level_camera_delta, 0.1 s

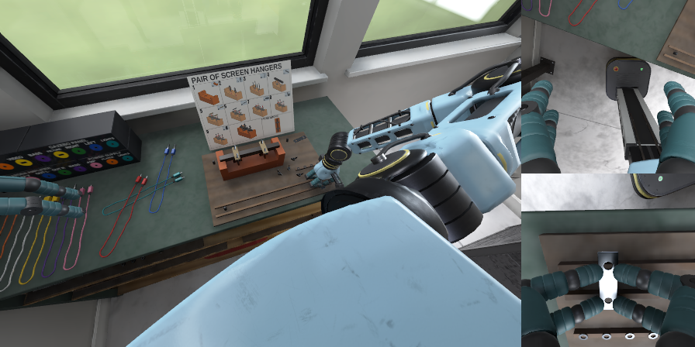R 238 621 339, 0 100 0, -96 -1 -29, 8, tips 19 -12 109, 19 12 109, -19 12 109, -19 -12 109. L -343 251 63, 0 100 0, 81 0 59, 112, tips 19 66 131, 19 -66 131, -19 -66 131, -19 66 131. Base. Head -36 58. Camera 630, 0 85 52, 100 0 0

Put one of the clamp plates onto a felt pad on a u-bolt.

R500490501500500500492t500505496i500492494m500492494r500508494 L500500500 B500500500
